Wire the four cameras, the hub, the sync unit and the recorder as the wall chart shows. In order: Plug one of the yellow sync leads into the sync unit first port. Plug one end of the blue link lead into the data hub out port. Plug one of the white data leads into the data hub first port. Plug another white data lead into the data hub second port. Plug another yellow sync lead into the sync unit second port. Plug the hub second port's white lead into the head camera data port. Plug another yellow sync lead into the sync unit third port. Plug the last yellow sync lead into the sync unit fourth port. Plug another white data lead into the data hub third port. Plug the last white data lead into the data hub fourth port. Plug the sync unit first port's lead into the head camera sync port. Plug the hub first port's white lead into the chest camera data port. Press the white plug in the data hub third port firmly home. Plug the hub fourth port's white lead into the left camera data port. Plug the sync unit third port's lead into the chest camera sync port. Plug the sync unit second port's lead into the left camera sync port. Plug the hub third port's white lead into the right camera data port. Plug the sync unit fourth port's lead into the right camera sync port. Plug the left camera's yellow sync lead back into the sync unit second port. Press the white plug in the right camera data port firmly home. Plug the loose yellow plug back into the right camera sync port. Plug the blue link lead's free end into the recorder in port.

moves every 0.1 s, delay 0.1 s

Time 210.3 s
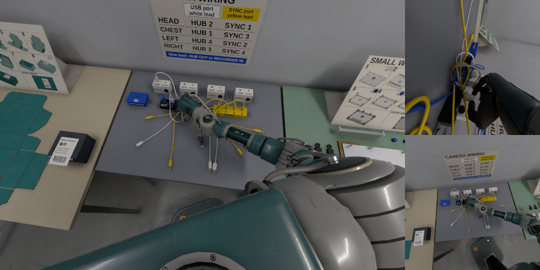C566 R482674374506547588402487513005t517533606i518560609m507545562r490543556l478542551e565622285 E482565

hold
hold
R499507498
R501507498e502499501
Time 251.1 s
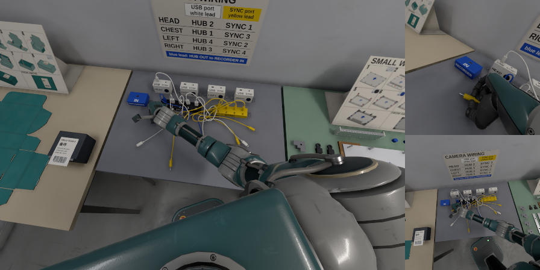C566 R438684357464593501477490597000t518535606i519556608m507544564r490541557l478541552e526628282 E482565

R503480502501498497500
R504478504502496494500m500501499r500501499e509494515
R506479506502493492500e509492519
R507480509503491490500t501509495i502491495r500502499e507490522
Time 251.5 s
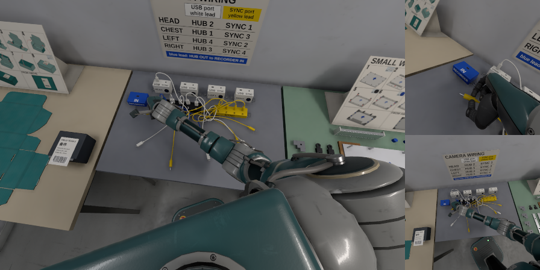C566 R440676359470595501471490595001t518535606i519556608m507545563r490542556l478542551e529626287 E482565

R507480510504490488500t501508496i501492496
R506480510505490487500
R507481510505489487500
R507482510506489487500
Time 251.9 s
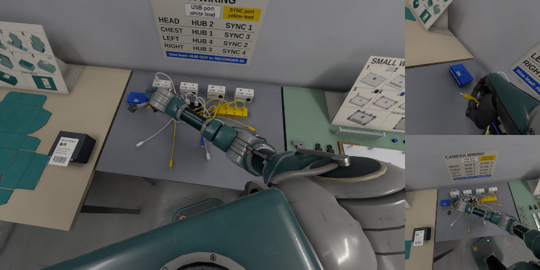C566 R444669364487599504456490589001t518535606i519556608m507545563r490543556l478542551e531622295 E482565

R508483511507489487500
R507485511507489488500
R507487511507489488500
R507488510508489488500
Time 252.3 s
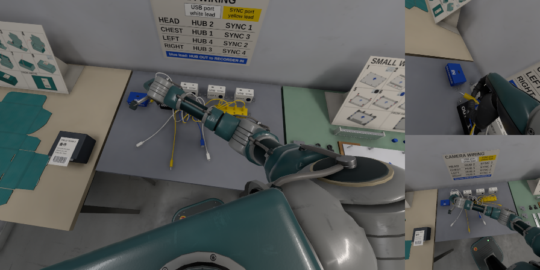C566 R448663369503599513441491580001t518535606i519556608m507545563r490543556l478542551e533617302 E482565

R507488510509489489500
R508489510509489489500
R508489510510489489500
R507489510510489490500
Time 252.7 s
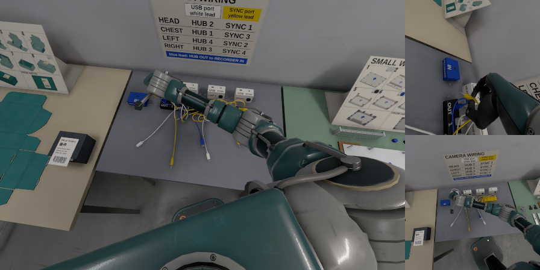C566 R451659374514596525429492570001t518535606i519556608m507545563r490543556l478542551e535614305 E482565

R507489510511489491500
R507489510511489491500
R508490510511489491500
R508489510512489492500t500510495i502491494
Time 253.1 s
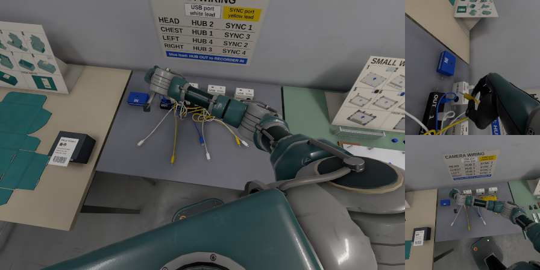C566 R455654379521588542418493556001t518535606i519556608m507545563r490543556l478542551e539611309 E482565

R508489510512489493500t500511494i502489493
R508490510512489493500t501513493i503488492
R508492510513488494500t501515492i501486491
R508496510514488494500t502516491i500485490
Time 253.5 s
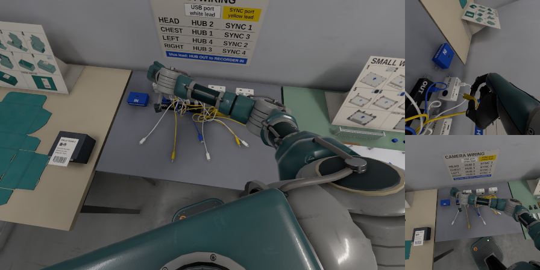C566 R459650385521575562408493539000t518535606i519555608m507545563r490543556l478542551e546608311 E482565

R508499510514489495500t502517490i503484489
R508503510513489495500
R508506510513489496500
R509508510514489497500
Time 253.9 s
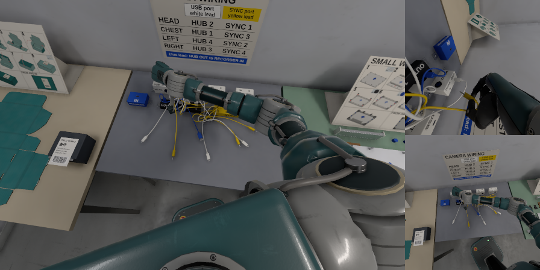C566 R462650390514561578403494522000t518535606i519555608m507545563r490543556l478542551e551607311 E482565

R508509510514489497500
R505510510513489498500
R501512511512491498500
R495513510509493499500
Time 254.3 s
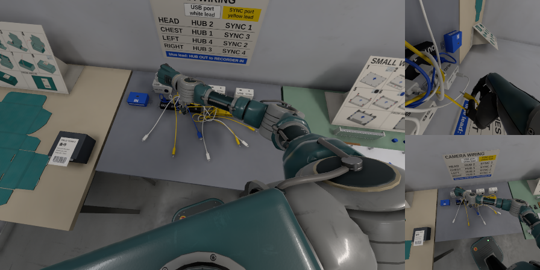C566 R464653395504547588401494508000t518535606i519555608m507545563r490543556l478542551e553609308 E482565

R489513508506495500500
R485511507504497500500
R482509506
R483504505
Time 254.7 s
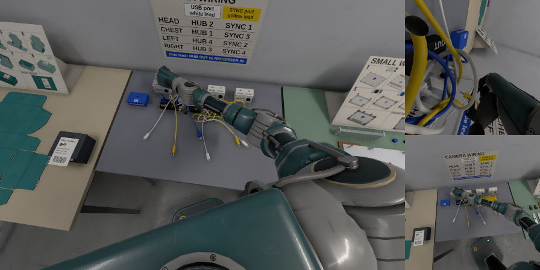C566 R458659399499539592400494501000t518535606i519555608m507545563r490543556l478542551e542615304 E482565

R486501502
R491500501
R494499501
hold
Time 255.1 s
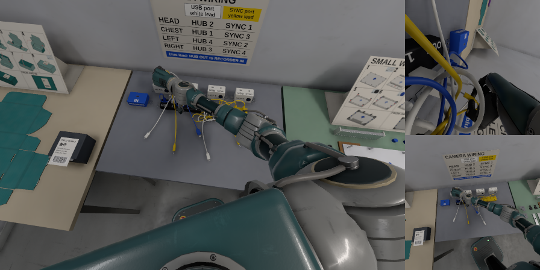C566 R454659400499539592400494501000t518535606i519555608m507545563r490543556l478542551e537616303 E482565

hold
hold
hold
hold
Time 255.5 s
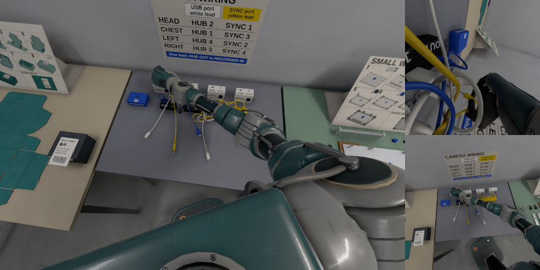C566 R454659401499539592400494501000t518535606i519555608m507545563r490543556l478542551e536615304 E482565

R499497499
R499495499
R499490499
R500487499
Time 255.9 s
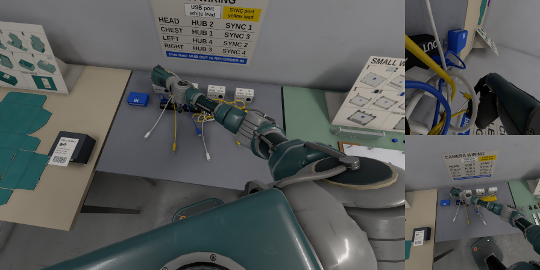C566 R454657401499539592400494502000t518535606i519555608m507545563r490543556l478542551e538614305 E482565

R499484499
R500485499e510487514
R499488498e508489511
R500492499e504494507
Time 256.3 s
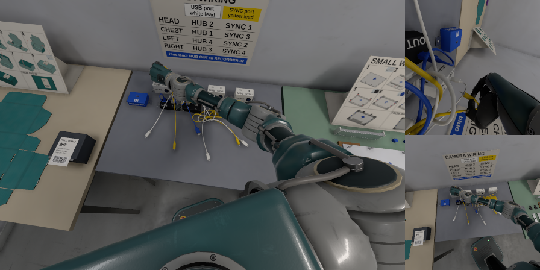C566 R454652400499539592400494502000t518535606i519555608m507545563r490543556l478542551e542610309 E482565

Re500498503
hold
hold
R499499499
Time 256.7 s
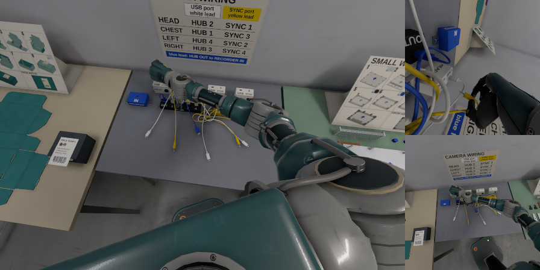C566 R454651400499539592400494502000t518535606i519555608m507545563r490543556l478542551e542610310 E482565

hold
hold
R499501499501499499500
R499504499502499499500
R500509500504500498500
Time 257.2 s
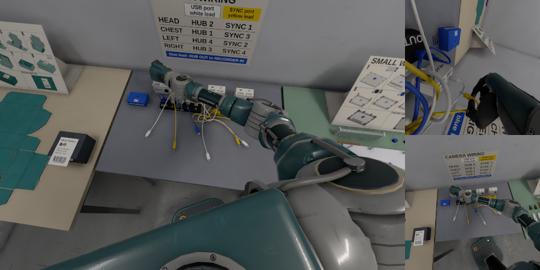C566 R454651400499539592400495501000t518535606i519555608m507545563r490543556l478542551e542610309 E482565

R500514500505501497500
R500516499506500496500
R500516498507500496500
R501512498505500497500
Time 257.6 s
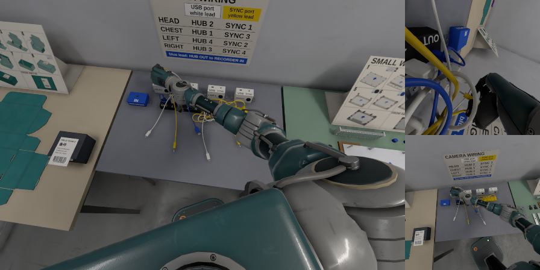C566 R454657401500532595400499501000t518535606i519555608m507545563r490543556l478542551e537615304 E482565

R501509498503500498500
R501502500t501516491i503485490
Rt500511494i502489493l500500499
Rt500508496i501491495
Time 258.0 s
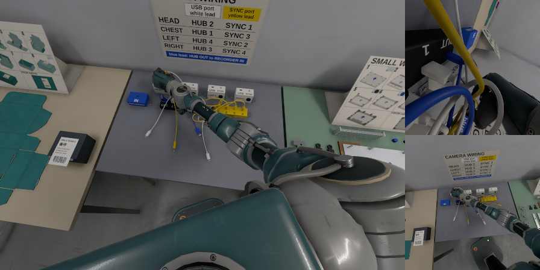C566 R454660401501528596400501500000t518535606i519555608m507545563r490543556l478542551e531620297 E482565

hold
hold
R500501498
R500502498
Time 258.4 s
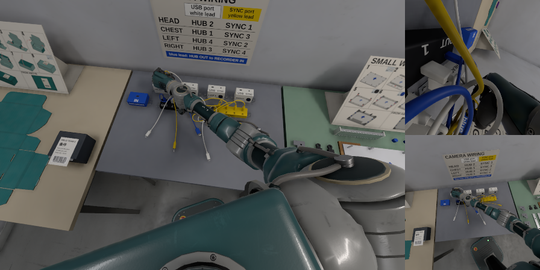C566 R454660401501528596400501500000t518535606i518555608m507545563r490543556l478542550e531620297 E482565

R499505497
R499506498
R499507497
R500506497
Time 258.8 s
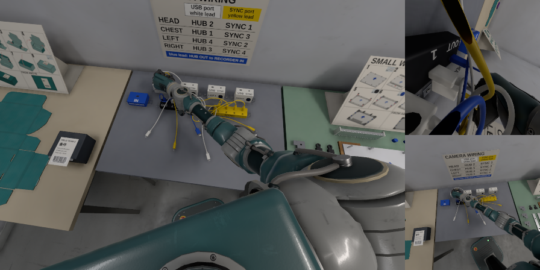C566 R454663401501528596400501500000t518535606i518556608m507545563r490543556l478542550e526622293 E482565

R501506497
R501507497t501510495i502490494l501500501
R501507497t502512494i503488493
R501506497t502514493i503486492
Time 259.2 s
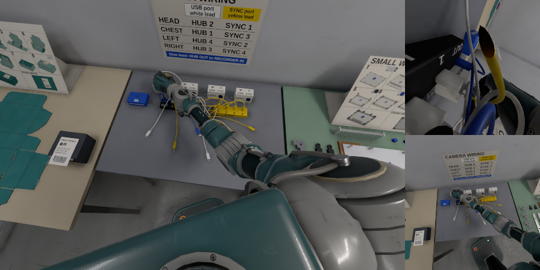C566 R454664401500528596400500500000t517535606i518556609m507545563r490543556l478542551e522623291 E482565

R501505498500501499500t502515491i503485490
Rt503517490i504483489
Rt503517490i504482488
hold
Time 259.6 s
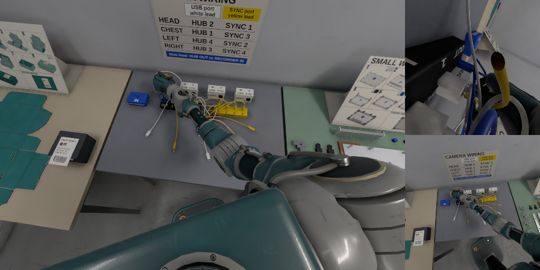C566 R454665401501527596400501501000t516535606i518556609m507545563r490543556l478542551e520623290 E482565

hold
R502502498t503516491i504484489m500500501r500499501
R502501498t502508495i502493494m500499505r500497503l501498502
R502500498t501500499i500503498m499501507r500499505l500499504
R501497499t501496500i499506499m499499509r500499506l500498505
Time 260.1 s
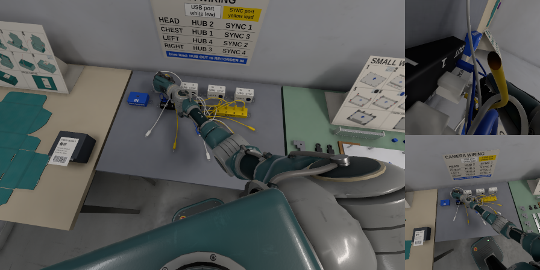C566 R454665400501528596400501501000t517535606i518556609m507545564r490542557l479541552e521623290 E482565

R497492500498499501500i499506500m500499507r500499504
R498491500496499501500t501495501i499505500r500500502l500500502
R501493500494500500500t501497501i500501500r500500502l500500502
R502496499493500500500
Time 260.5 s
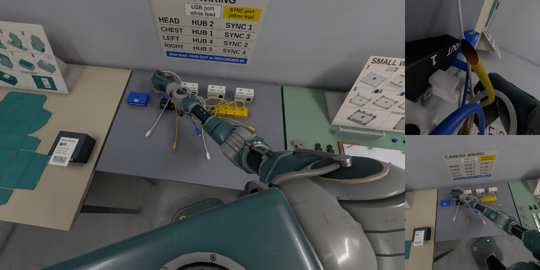C566 R454663401500530595400500500007t518531606i518563608m506544574r490541563l478539556e529620296 E482565

R499494500491500500500r500499503l500500502
R499493500490500500500
Rt500500501l501500501
R501498499497500500500t499501500
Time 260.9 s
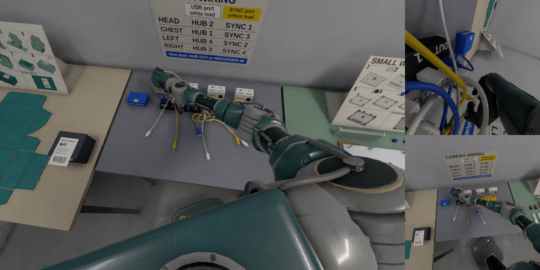C566 R454661401501541591400501501008t518530607i518562608m507544574r490540566l478540559e538610309 E482565

hold
R499498499t499503499i500497500
Rt499505499i500495500
Rt500505500
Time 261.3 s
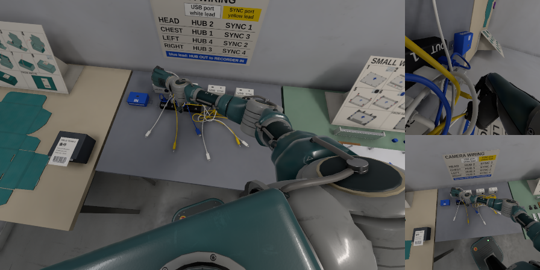C566 R455661401501544590400501501007t518531607i518562608m507544574r490540566l479539559e539608311 E482565

Ri501495500
Ri501495500
Rt500502500i501495500
Rt500502500i499500500
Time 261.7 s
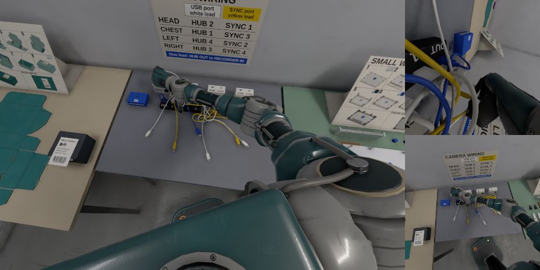C566 R454661401501544590400501501000t518536607i519555608m507544574r490540566l479539559e539608311 E482565

Rt500503500i500501500
Rt500504499
Rt500505499
Rt500505499
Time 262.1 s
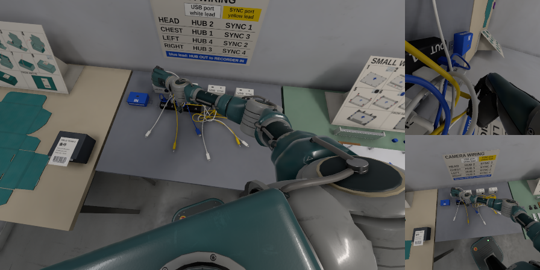C566 R454661401501544590400501501000t518538607i519556608m507544574r490540566l479539559e539608311 E482565

hold
Rt500502498i500496498
Rt501506496i501492496m500500497r500500497l500500498
Rt502509494i502489494
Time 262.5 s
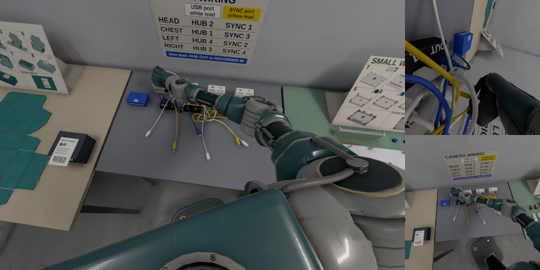C566 R454661401501544590400501501000t517540607i519557609m507544574r490540566l479539559e539608311 E482565

Rm500500497r500500497l501500497
Rm500500497r500500497
Rt501508495i501491495m500500497l501500498
R500501499t501509494m500500497r500500497l500500498
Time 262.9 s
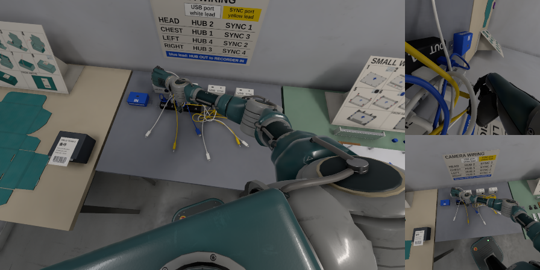C566 R454661401501544590400500501000t518540606i520555608m507544570r491540562l479539556e539608311 E482565

Ri500490494m500500497r500500497l500500498
R500502498m500500497l500500498
R500503498t501509495m500500497r499501497l500501498
R500505498t502508495i502492495m500500497l500501498
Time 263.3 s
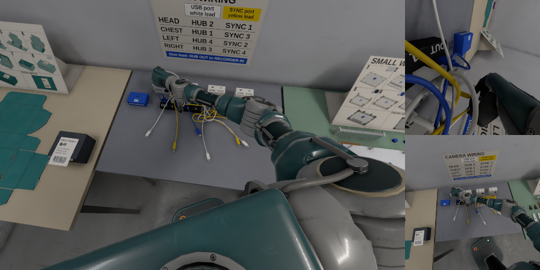C566 R454661401501544590400500501000t517540606i519555608m507544566r491540559l479540554e539608311 E482565

R500507498t502509495i502491495m500501498
R501509498r500501499l500501499
R501510498m500501499
R501511498r500502499l500501499
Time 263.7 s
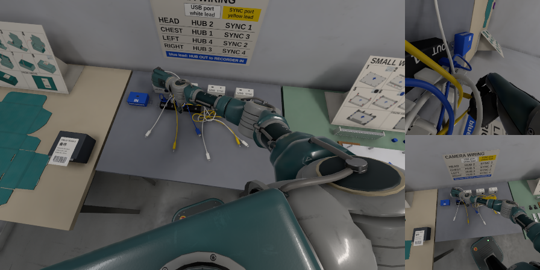C566 R454662401501543590400500501000t516540606i519555608m507545563r490541557l478541552e537610311 E482565

R502512498
R502513498
hold
hold
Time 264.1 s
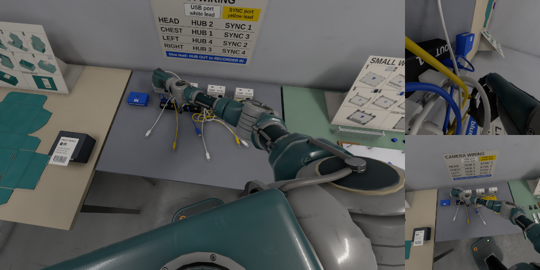C566 R454663402501543590400500501000t516540606i519555608m507545563r490543556l478542551e536610310 E482565

hold
R502508497
R502507497t502504498i500496497m500499503r500499502l500499501
R501506497t502495501i499505499m500498507r500498507l501499503
R501503497t502496501i500502500m500500508r500498508l501498507
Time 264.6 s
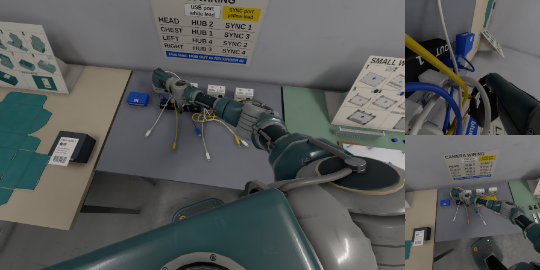C566 R454663401501543590400500501000t516539605i519556607m507544566r490541559l478541552e536610310 E482565

R501500497t502490501i499508501m500500507r500499507l500499505
R500496497t500486500i498514501m500500505r500500504
R500494497t499482501i497522500l500500502
R499491498t497479502i497518502
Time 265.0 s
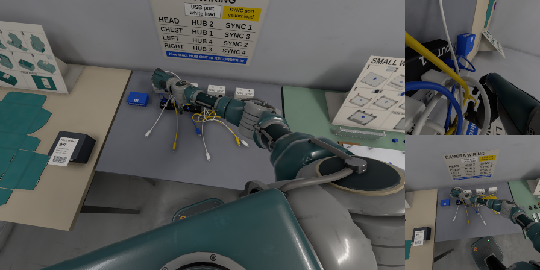C566 R454663400501544590400501501013t518528606i517567608m507543573r490540565l478540557e538610310 E482565

R500492498t496479508i499511507
R500493498t496481507l500500501
R502494499t498484505i500503505
R503495499t497487502i499503503
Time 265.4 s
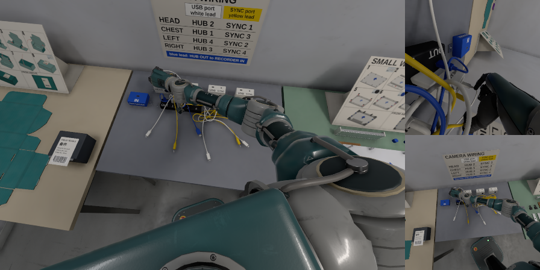C566 R454660399501544590400500501039t516509614i516582615m507543574r490540566l478540559e541608311 E482565

R503495499t497488501i499503502l501499501
R503495498i499502502
R503495497t496492500i500500501
R503495496t496494500i500499500
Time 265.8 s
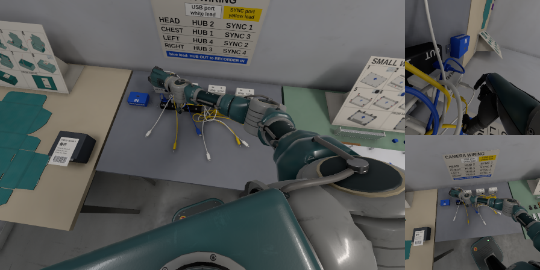C566 R454659398501544590400500501044t516505616i515585617m507543574r490540566l479539560e542608312 E482565

R503495495t496496499
R503494494t496496499
R503493492t496496499
R502492489t498501496i501498496
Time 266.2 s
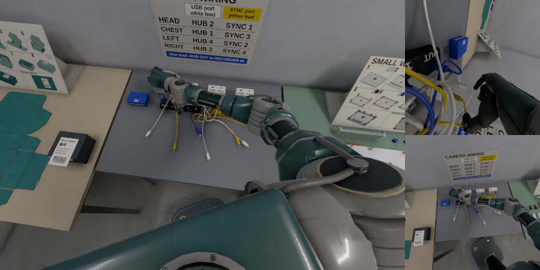C566 R455657395501544590400500501045t513504615i515584617m507543574r490540566l479539560e545607312 E482565

R499491485t503513492i502492491
R498490483t504518492i502489492
R498489482498501500500t503514495i501490495
R497490480495502500500t502510498i501491499
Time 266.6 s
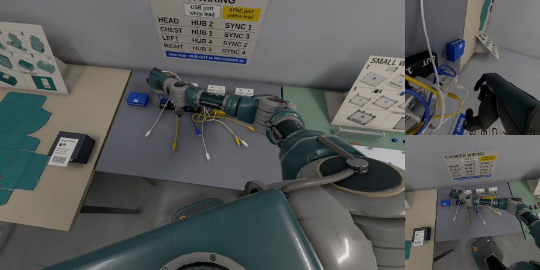C566 R454653389501545589400500501023t516520607i517573608m507543574r490540566l479539560e549606312 E482565

R496491481491503500500t501509499
R495492481487504501500i501495500
R494493482484505501500t500499500i500499499
R494495482482505501500t500497499i501495498m500500499r500500499l500500499
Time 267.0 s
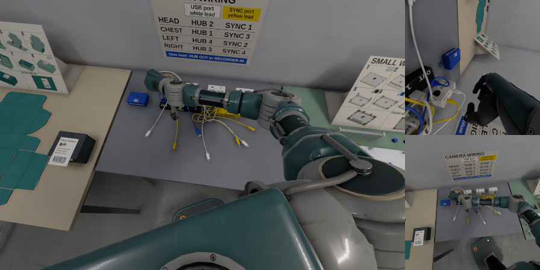C566 R453650382506559581400500507012t517528606i518566608m507543574r490540566l479539560e550602315 E482565

R494498483481505501500t500498500i500497500m500500501r500499500l500501500e495485512
R494500483481506502500t501503500r500500501e494488510
R494504483481506503500r500500501e493492507
R494507483481506503500t500502499i500498499m499500500r500501500
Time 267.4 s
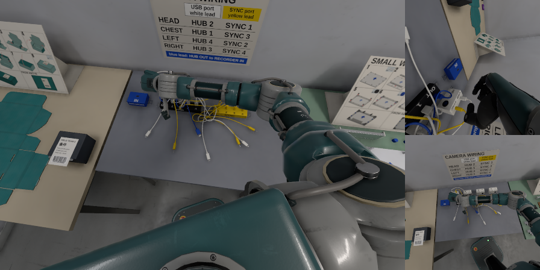C566 R451652374509578562401500515010t518528606i518564608m507543574r490540566l479540560e548597319 E482565

R494509483481506503500t500505498i501494498m500500497r500500497l500500498
R493512483481506504500t499500500i500499500m500501500r500500499l500499500
R494513483482506504500t500500501i500502501m500500501
R495513483482506504500t500499501r500500501
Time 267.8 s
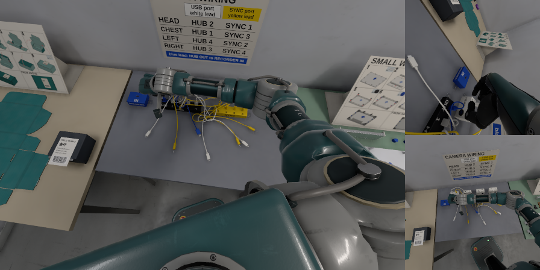C566 R449657367509592538403500523008t517530606i518562607m506544574r490540565l479539559e545597319 E482565

R494513482482506505500
R494513483482506506500
R494513483482506506500
R495513483482506506500
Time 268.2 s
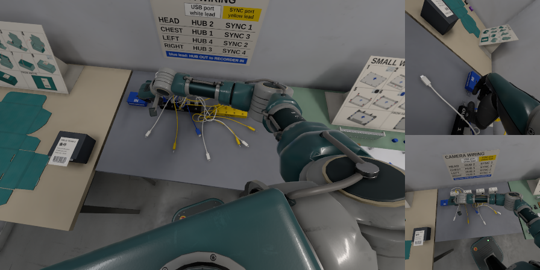C566 R447662360505599516405500531008t517530606i518563608m506543574r490540566l479539560e544599318 E482565

R495513483482506506500
R495511483482506507500
R494510482483506508500
R495510482483506508500
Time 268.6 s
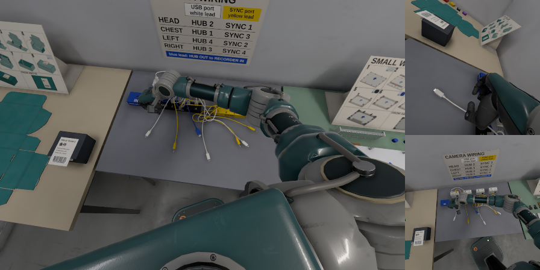C566 R444668351494599487408500540008t517530606i518564608m506543574r490540566l479539560e542603315 E482565

R495509483483506508500
R495509484484506508500
R495512485486505507500
R495514486489504506500
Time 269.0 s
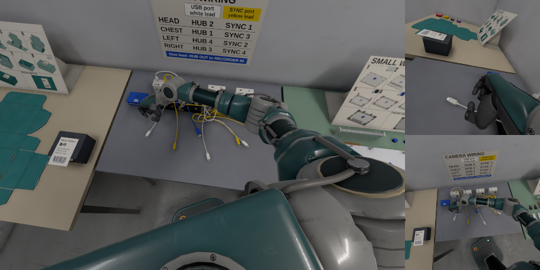C566 R441672344482592466412500548008t517530606i518564608m506543574r490540566l479539560e542608311 E482565

R497515490493502504500
R498513493496501503500
R498510496498501501500
R498507497
